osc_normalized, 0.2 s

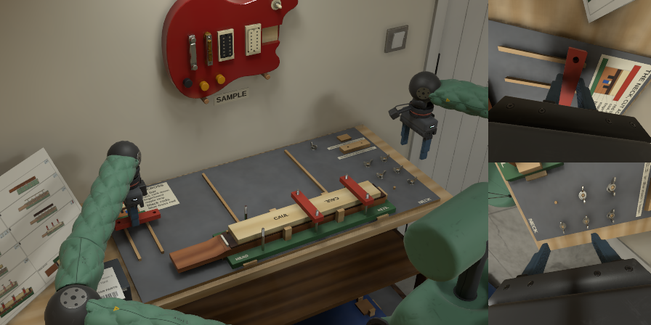R 675 -403 132, 0 0 -100, 100 0 0, 80. L 836 440 52, 0 0 -100, 100 -3 0, 27. Base. Camera -478 721 1150, 74 -35 -57, -44 -90 -1

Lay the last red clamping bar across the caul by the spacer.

[0.000, 0.000, 0.000, 0.000, 0.000, 0.000, -0.45, -0.085, -0.118, 0.005, 0.000, 0.000, -0.172, 1.00, 0.000, 0.000, 0.000]
